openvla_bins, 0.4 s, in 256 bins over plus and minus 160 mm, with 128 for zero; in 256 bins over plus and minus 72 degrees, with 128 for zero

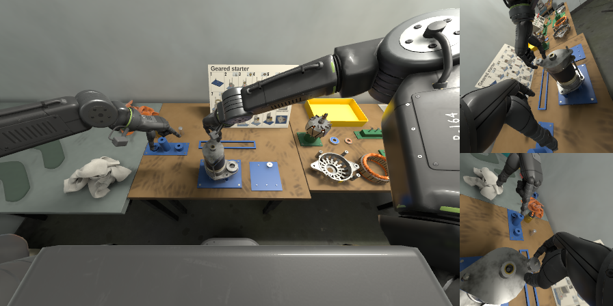R -57 -59 546, 2 56 83, -72 -56 40, 19, tips 12 18 104, 13 61 105, 6 37 62, -8 34 55, -18 32 49. L -218 -40 520, 0 56 83, -82 47 -32, 59, tips 13 9 104, 13 -87 104, 5 -37 62, -8 -34 55, -18 -33 50. Base. Head 0 56. Camera 627, 0 -56 -83

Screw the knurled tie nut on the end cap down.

128 127 128 128 95 79 59 128 128 128 128 128 128 128 128 128 128 128 128 128 128 128 128 128 128 128 128 128 184 128 128 128 128 128 128 128 128 128 128 128 128 128 128 128 128 128 128 128 128
